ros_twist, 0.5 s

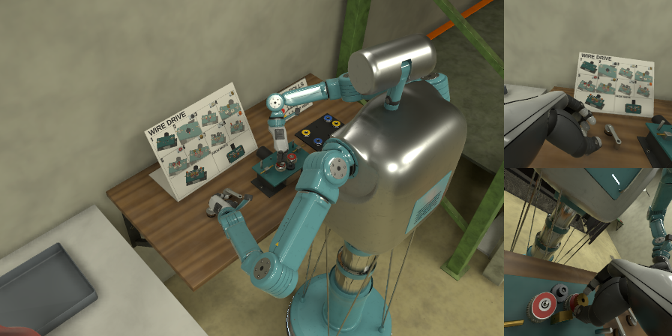R 400 19 116, 0 0 -100, -80 60 0, 12, tips 15 27 124, 15 66 126, 7 43 74. L 350 315 157, 26 -70 -67, -94 -35 0, 22, tips 15 -29 125, 24 -66 126, 6 -65 126. Base. Camera -483 970 1461, 50 -46 -73, -67 -74 0

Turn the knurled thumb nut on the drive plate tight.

right_twist: {linear: {x: 0.001, y: -0.001, z: -0.002}, angular: {x: 0.01, y: 0.00, z: -1.56}}
right_gripper: {position: 0.000}
right_thumb: {thumb_x: 0.004, thumb_y: 0.026, thumb_z: -0.009}
right_index: {index_x: 0.004, index_y: -0.028, index_z: -0.010}
right_middle: {middle_x: 0.000, middle_y: 0.000, middle_z: -0.007}
left_twist: {linear: {x: 0.000, y: 0.000, z: 0.000}, angular: {x: 0.00, y: 0.00, z: 0.00}}
left_gripper: {position: 0.022}
left_thumb: {thumb_x: 0.000, thumb_y: 0.000, thumb_z: 0.000}
left_index: {index_x: 0.000, index_y: 0.000, index_z: 0.000}
left_middle: {middle_x: 0.000, middle_y: 0.000, middle_z: 0.000}
cmd_vel: {linear: {x: 0.000, y: 0.000}, angular: {z: 0.000}}
